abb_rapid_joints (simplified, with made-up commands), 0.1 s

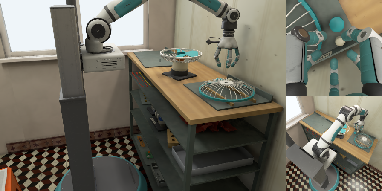R joints 10 48 69 -2 62 -12, 721 -125 1017, 1 -4 -100, 100 5 1, 55, tips 0 -36 147, 34 -11 147, 21 29 147, -21 29 147, -35 -11 147. Torso joints 742. Base. Camera -49 -1188 1359, 25 88 -40, 96 -27 0
MoveAbsJ [10.0,47.6,69.3,-2.2,62.0,-12.1], v10, fine, tool0;
g_MoveTo 55.3;
Set_thumb [0.0,-36.0,146.6];
Set_index [34.0,-11.4,146.9];
Set_middle [20.8,28.8,146.7];
Set_ring [-20.9,28.6,146.6];
Set_little [-34.7,-10.8,146.9];
Set_torso [741.7];
Set_base [0.0,0.0,0.0];

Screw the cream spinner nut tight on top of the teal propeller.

MoveAbsJ [11.0,51.6,67.4,-0.9,60.0,-12.6], v300, fine, tool0;
g_MoveTo 55.7;
Set_thumb [0.0,-36.1,146.6];
Set_index [33.8,-11.4,146.9];
Set_middle [21.4,29.1,146.4];
Set_ring [-21.2,28.8,146.7];
Set_little [-34.6,-10.7,147.0];
Set_base [0.0,0.2,0.0];
